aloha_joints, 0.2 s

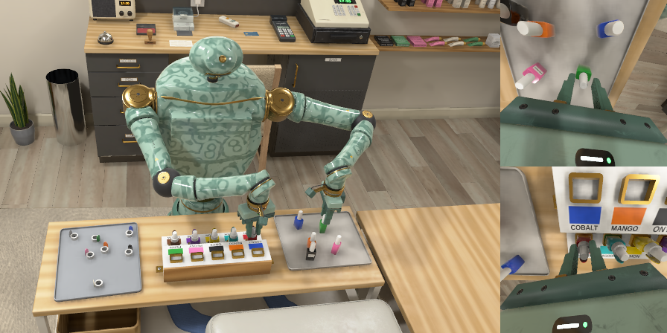R joints 74 -11 -73 75 107 -129 -70, 436 138 72, 1 0 -100, 26 -96 0, 22. L joints 59 81 -59 123 114 -105 -19, 381 401 70, 0 0 -100, -100 4 0, 32. Torso joints 319. Base. Camera 1553 -163 1268, -76 18 -62, 15 98 9
[1.021, 1.422, -1.022, 2.143, 1.982, -1.834, -0.333, 0.29, 1.300, -0.197, -1.269, 1.314, 1.868, -2.248, -1.216, 0.20, 0.319, 0.000, 0.000, 0.000]

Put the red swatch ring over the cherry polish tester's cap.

[1.023, 1.422, -1.021, 2.145, 1.985, -1.837, -0.330, 0.00, 1.299, -0.193, -1.268, 1.323, 1.865, -2.246, -1.216, 0.31, 0.319, 0.000, 0.000, 0.000]
